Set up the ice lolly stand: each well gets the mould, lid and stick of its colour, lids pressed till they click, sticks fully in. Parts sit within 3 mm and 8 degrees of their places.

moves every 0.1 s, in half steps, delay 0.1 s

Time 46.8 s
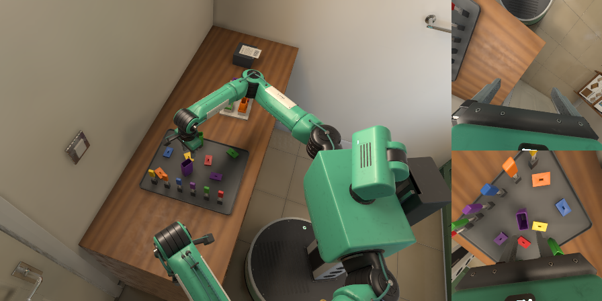C557 R477775424500600500432500573040e541734489 L479743306501600500511500401110e539700236

R495534487501502502500
R501526497
R502510499
hold
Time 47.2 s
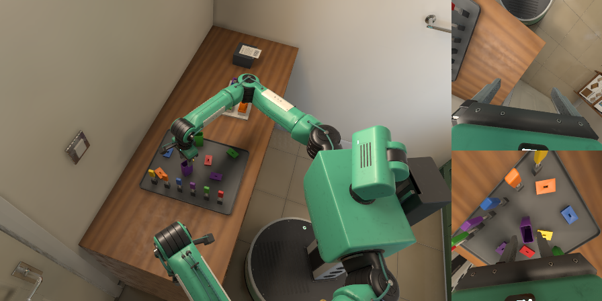C557 R474781420500600500433500574040e538737486 L480743306501600500511500401110e539700236

hold
hold
R504520500
R504540500498498501500
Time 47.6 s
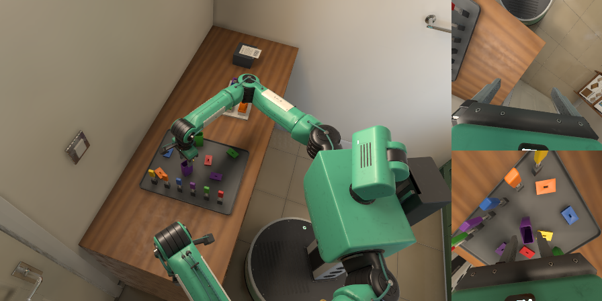C557 R474782420500600500433500574040e539737486 L480743306501600500511500401110e539700236

R503548501
R503540501
R504524498
hold
